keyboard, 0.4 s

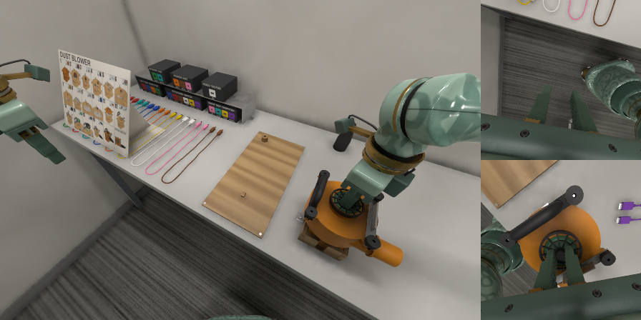R 228 330 190, 2 100 0, 77 -2 64, 15. L -396 270 262, 1 100 0, 88 -1 -48, 30. Base. Head 0 48. Camera 1292, 0 74 67, 100 0 0

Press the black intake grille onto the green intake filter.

R> r11 w2 i1 z11
